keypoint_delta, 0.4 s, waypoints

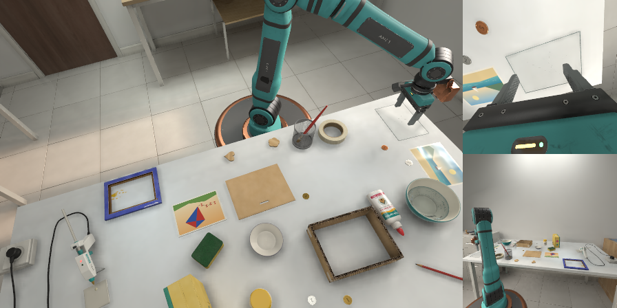R 598 822 706, -1 100 0, -14 0 99, 89. Base. Camera 890, -8 82 56, 99 10 0

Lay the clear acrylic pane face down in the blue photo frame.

R521505517510500502493500499 B500500500
